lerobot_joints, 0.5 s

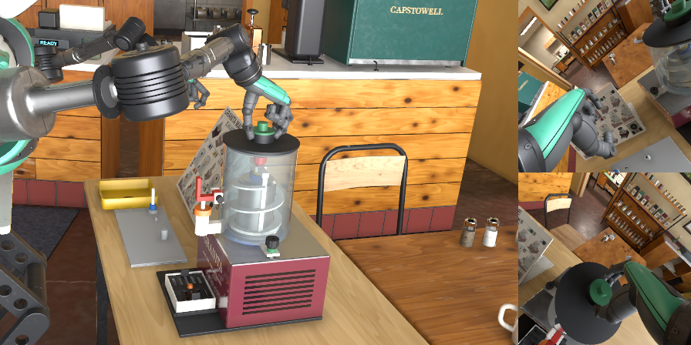R joints 111 34 -99 95 -104 64 -123, 561 -41 394, 1 6 -100, 98 19 2, 43, tips 15 18 124, 24 77 125, 6 74 125, -10 42 56, -22 42 51. L joints 46 65 -31 133 50 -86 51, 453 222 360, 13 -1 -99, -99 0 -13, 30, tips 16 -16 107, 16 -78 107, 6 -43 75, -10 -40 66, -21 -39 60. Torso joints 333. Base. Camera 117 -1238 790, 32 88 -36, 95 -32 8
{"right_j1.pos": 111.2, "right_j2.pos": 33.5, "right_j3.pos": -98.6, "right_j4.pos": 94.7, "right_j5.pos": -103.7, "right_j6.pos": 64.4, "right_j7.pos": -123.2, "right_grip.pos": 44, "right_thumb_x.pos": 15.0, "right_thumb_y.pos": 18.1, "right_thumb_z.pos": 124.0, "right_index_x.pos": 23.6, "right_index_y.pos": 77.3, "right_index_z.pos": 125.4, "right_middle_x.pos": 5.9, "right_middle_y.pos": 74.1, "right_middle_z.pos": 124.7, "right_ring_x.pos": -10.2, "right_ring_y.pos": 42.4, "right_ring_z.pos": 56.1, "right_little_x.pos": -21.9, "right_little_y.pos": 41.5, "right_little_z.pos": 51.2, "left_j1.pos": 46.3, "left_j2.pos": 64.5, "left_j3.pos": -31.5, "left_j4.pos": 132.6, "left_j5.pos": 50.1, "left_j6.pos": -86.2, "left_j7.pos": 51.4, "left_grip.pos": 31, "left_thumb_x.pos": 15.8, "left_thumb_y.pos": -16.0, "left_thumb_z.pos": 106.9, "left_index_x.pos": 15.9, "left_index_y.pos": -78.2, "left_index_z.pos": 107.2, "left_middle_x.pos": 6.5, "left_middle_y.pos": -43.5, "left_middle_z.pos": 74.5, "left_ring_x.pos": -9.8, "left_ring_y.pos": -40.0, "left_ring_z.pos": 66.2, "left_little_x.pos": -21.1, "left_little_y.pos": -39.2, "left_little_z.pos": 59.7, "t1.pos": 333.1, "forward.pos": 0.0, "left.pos": 0.0, "turn_left.pos": 0.0}

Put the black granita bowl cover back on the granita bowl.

{"right_j1.pos": 110.8, "right_j2.pos": 33.7, "right_j3.pos": -98.9, "right_j4.pos": 95.0, "right_j5.pos": -104.2, "right_j6.pos": 64.0, "right_j7.pos": -122.9, "right_grip.pos": 49, "right_thumb_x.pos": 15.0, "right_thumb_y.pos": 15.1, "right_thumb_z.pos": 124.3, "right_index_x.pos": 24.0, "right_index_y.pos": 80.4, "right_index_z.pos": 125.7, "right_middle_x.pos": 6.0, "right_middle_y.pos": 77.1, "right_middle_z.pos": 125.1, "right_ring_x.pos": -10.6, "right_ring_y.pos": 42.0, "right_ring_z.pos": 56.6, "right_little_x.pos": -21.2, "right_little_y.pos": 40.7, "right_little_z.pos": 51.9, "left_j1.pos": 46.3, "left_j2.pos": 64.5, "left_j3.pos": -31.5, "left_j4.pos": 132.7, "left_j5.pos": 50.1, "left_j6.pos": -86.2, "left_j7.pos": 51.4, "left_grip.pos": 32, "left_thumb_x.pos": 15.7, "left_thumb_y.pos": -15.7, "left_thumb_z.pos": 106.7, "left_index_x.pos": 15.8, "left_index_y.pos": -78.0, "left_index_z.pos": 107.2, "left_middle_x.pos": 6.5, "left_middle_y.pos": -43.5, "left_middle_z.pos": 73.9, "left_ring_x.pos": -9.8, "left_ring_y.pos": -40.0, "left_ring_z.pos": 66.2, "left_little_x.pos": -20.9, "left_little_y.pos": -39.1, "left_little_z.pos": 59.5, "t1.pos": 333.1, "forward.pos": 0.0, "left.pos": 0.0, "turn_left.pos": 0.0}
